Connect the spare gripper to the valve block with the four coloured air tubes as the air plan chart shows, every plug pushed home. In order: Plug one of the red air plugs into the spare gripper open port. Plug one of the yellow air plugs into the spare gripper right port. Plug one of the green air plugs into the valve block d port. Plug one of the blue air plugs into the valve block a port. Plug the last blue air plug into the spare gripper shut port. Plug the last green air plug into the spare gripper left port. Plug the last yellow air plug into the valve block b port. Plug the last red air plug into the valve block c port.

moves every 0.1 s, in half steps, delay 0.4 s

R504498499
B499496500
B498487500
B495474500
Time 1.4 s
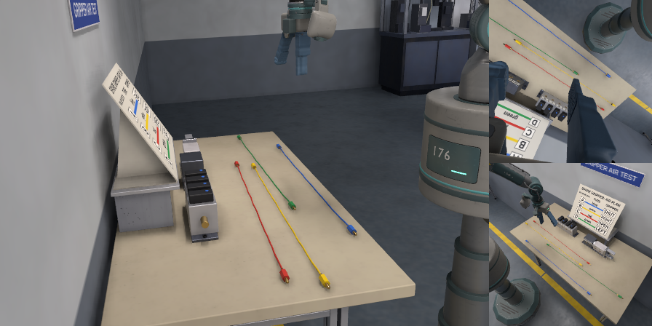C520 R533553558500600500548500412090e606431537

R499498506 B493462500
B491451501
B490443501
B489438501
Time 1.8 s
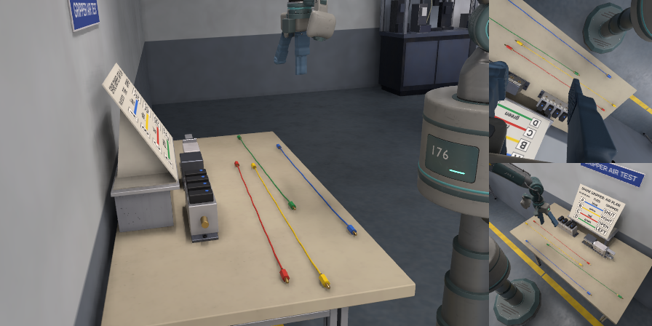C520 R532553562500600500548500412090e605431542

B488436500
B488437500
B489442501
B491449501
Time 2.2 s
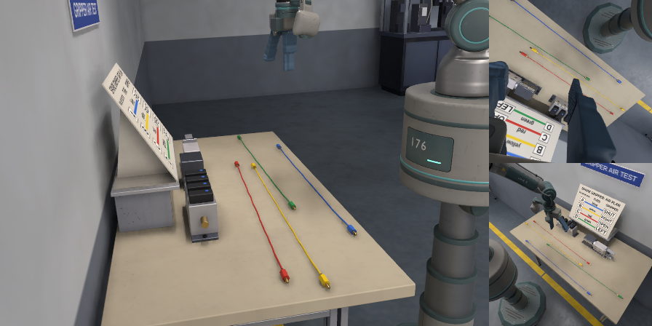C520 R524553585500600500548500412090e597431564

B493459500
B495471500
B497484500
hold
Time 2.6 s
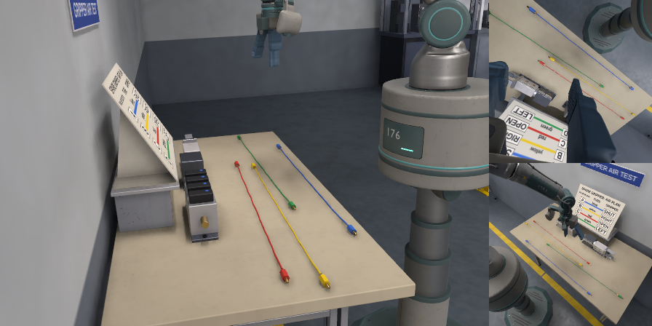C520 R517553606500600499548499412090e591431583

hold
hold
hold
hold
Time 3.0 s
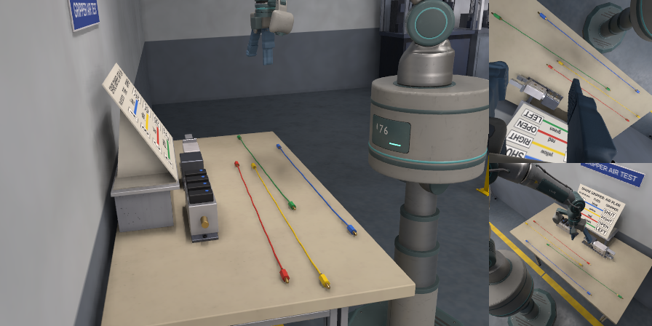C520 R513553616500600500548499412090e587431595

hold
hold
hold
R503500500
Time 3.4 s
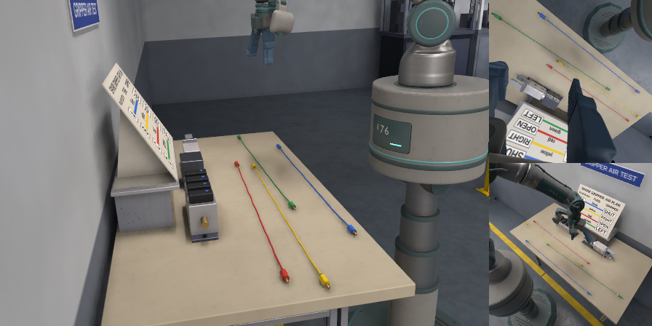C520 R513553616500600500548500412090e587431595

R503510500e496514501
R503522500e497528500
R503534498e498540501
R503544498e496544501
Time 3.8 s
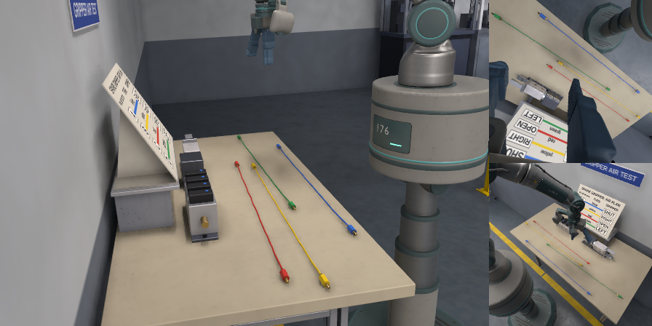C520 R513553616500600500548500412090e587431595

R504550499e491546502
R503546500e494544502
R504540499e496544501
R504538499e497544500
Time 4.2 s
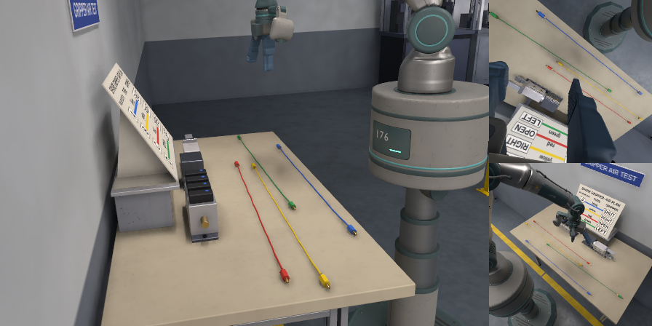C520 R513561616500600500548500412090e586438595

R504540499e497544500
R502540499e497544500
R502540499e497544500
R503538498e498544501
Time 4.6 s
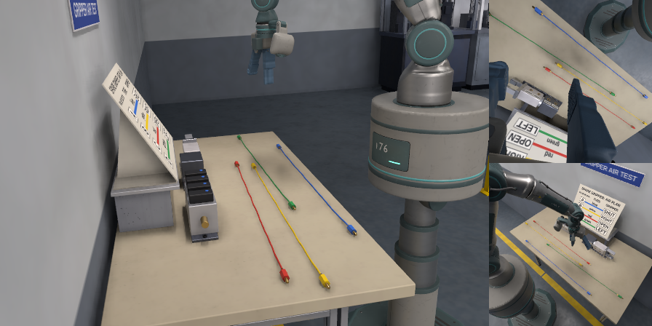C520 R513569616500600500548500412090e586445596

R504538499e500544500
R504540499e498544501
R503540500e497544500
R503538500e497544500
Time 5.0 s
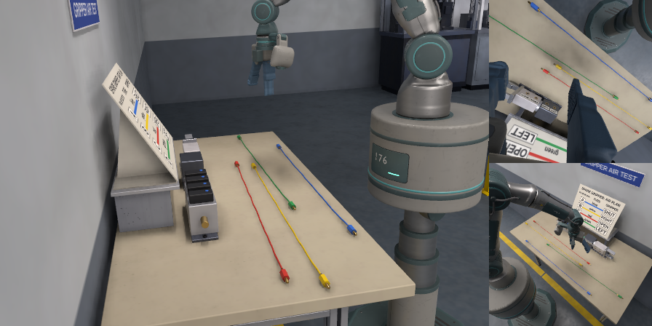C520 R513579616500600500548500412090e586456595

R503536500e500544500
R503528498e504542499
R503516498e502528499
hold
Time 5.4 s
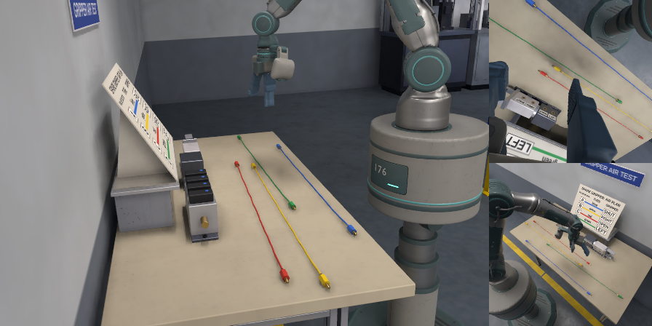C520 R513588616500600500548500412090e586465596

hold
hold
hold
hold
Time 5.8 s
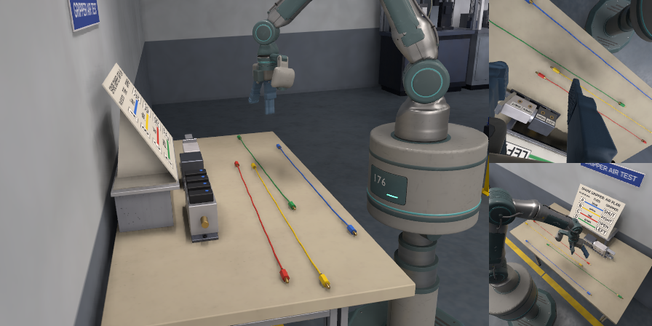C520 R514593616500600500548500412090e587471595

R503500500500504500500
R500500500500512500500
R497504500497522500500
R494508502497532500500
R490514503497536500500
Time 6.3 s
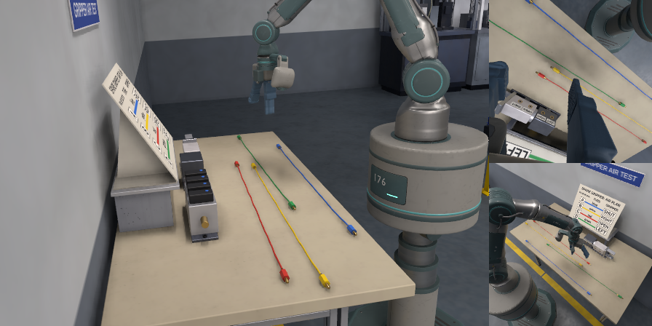C520 R514593616500600500548500412090e587471595

R485520504496538498500
R481524505494538499500
R479526506496540501500
R479526506497540502500
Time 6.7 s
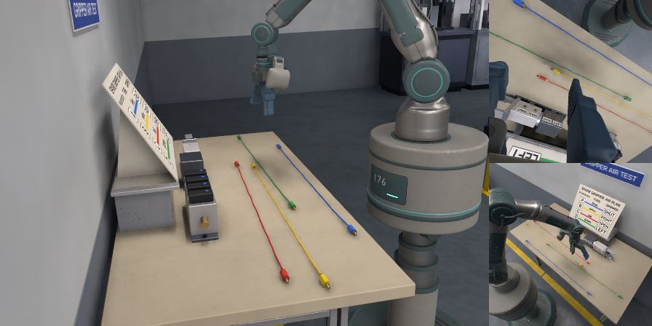C520 R512594616501600498531498405090e584472596

R479528506497538502460
R478528507496538501460
R476528506496538501460
R476526506497538502460
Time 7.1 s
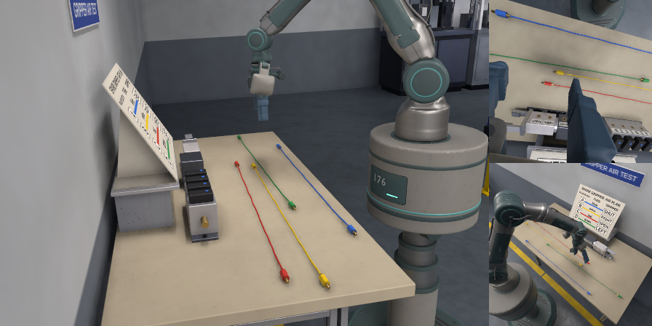C520 R508600618501600495502495400090e578476599

R478526504497538502472
R479528506497538502500
R478526507497538502500
R478526507498538504500
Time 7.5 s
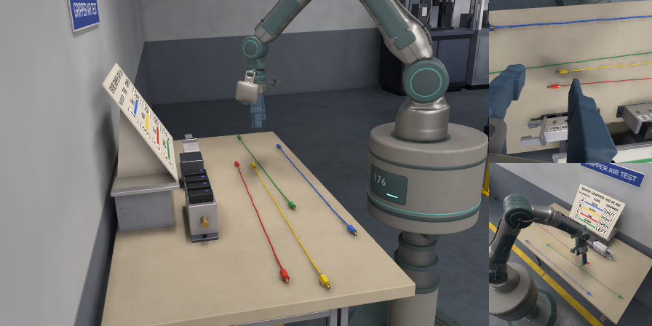C520 R502607619498600492474492404050e572480602

R476526506496538505500
R476528506496538505500
R476526508498540504500
R476526508498540504500
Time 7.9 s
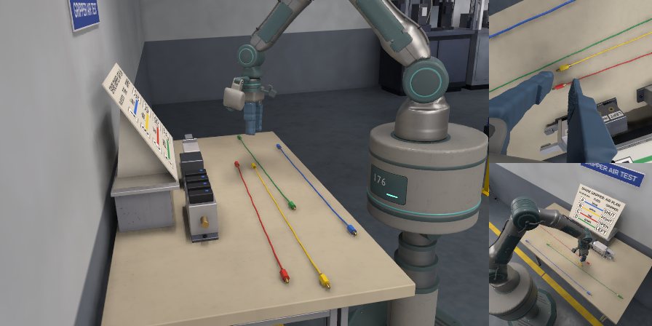C520 R497613621495599490448489415030e567484604

R478526507498538504500
R478528507498538504500
R478526507498538504500
R479524506498538504500
